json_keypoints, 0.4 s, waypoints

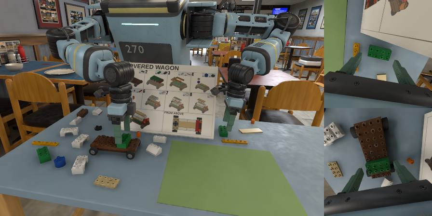R 473 75 69, 0 1 -100, -98 -19 -1, 79. L 212 414 50, 2 -9 -100, -99 -16 -1, 81. Base. Camera 982 383 401, -88 -29 -37, -32 95 2
{"right": {"points": [472.3, 74.0, 189.0, 521.3, 83.9, 69.3, 424.3, 65.5, 68.8]}, "left": {"points": [208.9, 424.7, 169.6, 161.8, 406.2, 49.6, 261.5, 422.5, 50.5]}, "base": [0.0, 0.0, 0.000]}

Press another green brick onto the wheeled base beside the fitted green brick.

{"right": {"points": [442.9, 22.1, 197.5, 491.7, 8.9, 77.4, 393.8, 36.3, 77.6]}, "left": {"points": [209.4, 425.0, 169.3, 162.2, 406.4, 49.4, 261.8, 422.8, 50.2]}, "base": [0.1, 0.0, 0.000]}
